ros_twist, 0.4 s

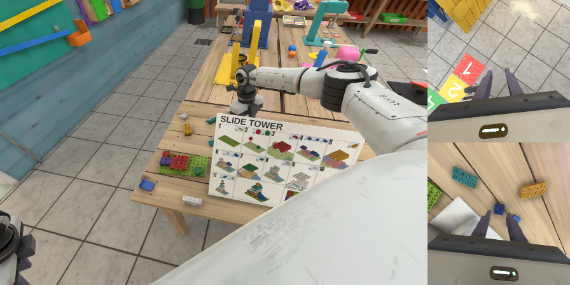R 512 -403 56, -21 -1 -98, 9 -100 -1, 44. L 373 355 89, -2 39 -92, 100 4 0, 37. Base. Head -29 50. Camera 138 -37 611, 56 -31 -77, -48 -88 0

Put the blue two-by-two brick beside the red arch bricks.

right_twist: {linear: {x: 0.000, y: 0.000, z: -0.009}, angular: {x: 0.00, y: 0.00, z: 0.00}}
right_gripper: {position: 0.044}
left_twist: {linear: {x: 0.000, y: 0.000, z: 0.000}, angular: {x: 0.00, y: 0.00, z: 0.00}}
left_gripper: {position: 0.037}
cmd_vel: {linear: {x: 0.000, y: 0.000}, angular: {z: 0.000}}
head: {pan: 0.00, tilt: 0.00}
